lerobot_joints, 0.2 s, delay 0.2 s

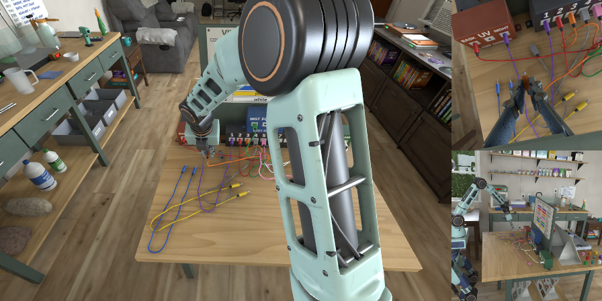R joints -21 30 9 106 -31 29 54, 553 226 118, 37 0 -93, 0 -100 0, 12. Torso joints 379. Base. Camera 1 138 669, 72 3 -70, 4 -100 0
{"j1.pos": -20.9, "j2.pos": 29.6, "j3.pos": 9.3, "j4.pos": 105.8, "j5.pos": -31.3, "j6.pos": 29.2, "j7.pos": 53.7, "grip.pos": 8, "t1.pos": 379.2, "forward.pos": 0.0, "left.pos": 0.0, "turn_left.pos": 0.0}

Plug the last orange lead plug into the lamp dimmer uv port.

{"j1.pos": -22.0, "j2.pos": 37.3, "j3.pos": 9.8, "j4.pos": 94.0, "j5.pos": -30.4, "j6.pos": 33.5, "j7.pos": 52.2, "grip.pos": 0, "t1.pos": 379.2, "forward.pos": 0.0, "left.pos": 0.0, "turn_left.pos": 0.0}
